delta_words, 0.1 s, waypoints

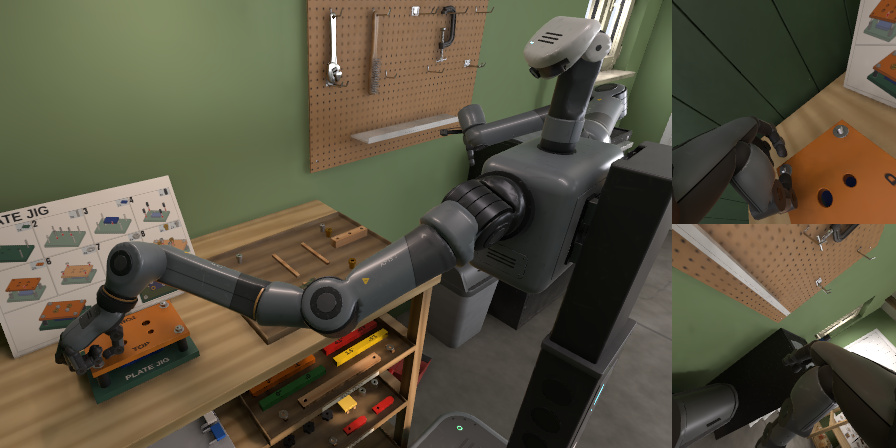R 485 482 1393, 30 93 21, 27 -29 92, 96, tips 17 -13 122, 29 106 123, 6 107 125, -18 107 121. L -438 609 550, -1 100 1, 80 0 61, 12, tips 17 -27 107, 26 -66 109, 6 -44 75, -13 -40 67. Base. Camera 687, 1 49 87, 100 -1 0

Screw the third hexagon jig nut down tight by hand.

R right 1 up 1 tipaway 0t500500500i500500500m500500500r500500500 L right 1 down 1 ccw 8t500500500i501500500m500500499r500500500 B500500500
